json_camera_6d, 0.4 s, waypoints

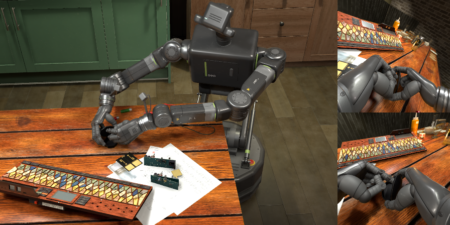R -233 105 1672, 42 90 7, -75 40 -53, 58, tips 15 9 124, 24 84 125, 7 80 125, -10 42 56, -22 42 51. L -233 71 1647, -77 7 64, 50 -55 67, 0, tips 21 -44 80, 17 -48 125, 6 -44 74, -10 -40 66, -22 -39 60. Camera 1142, -2 -78 -63
{"right": {"position": [-0.233, 0.105, 1.672], "rotation": [0.505, -0.171, -0.846, -0.752, 0.395, -0.528], "gripper": 0.058, "thumb": [0.015, 0.009, 0.124], "index": [0.024, 0.084, 0.125], "middle": [0.007, 0.080, 0.125], "ring": [-0.010, 0.042, 0.056], "little": [-0.022, 0.042, 0.051]}, "left": {"position": [-0.233, 0.071, 1.647], "rotation": [-0.398, -0.834, -0.383, 0.504, -0.547, 0.668], "gripper": 0.000, "thumb": [0.021, -0.044, 0.080], "index": [0.017, -0.048, 0.125], "middle": [0.006, -0.044, 0.074], "ring": [-0.010, -0.040, 0.066], "little": [-0.022, -0.039, 0.060]}}

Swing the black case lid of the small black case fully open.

{"right": {"position": [-0.233, 0.106, 1.672], "rotation": [0.505, -0.170, -0.846, -0.752, 0.395, -0.528], "gripper": 0.040, "thumb": [0.016, 0.018, 0.124], "index": [0.024, 0.079, 0.125], "middle": [0.007, 0.075, 0.124], "ring": [-0.010, 0.043, 0.056], "little": [-0.022, 0.042, 0.051]}, "left": {"position": [-0.244, 0.064, 1.661], "rotation": [-0.330, -0.854, -0.401, 0.581, -0.519, 0.627], "gripper": 0.000, "thumb": [0.021, -0.044, 0.081], "index": [0.018, -0.048, 0.124], "middle": [0.006, -0.044, 0.074], "ring": [-0.010, -0.040, 0.066], "little": [-0.022, -0.039, 0.059]}}
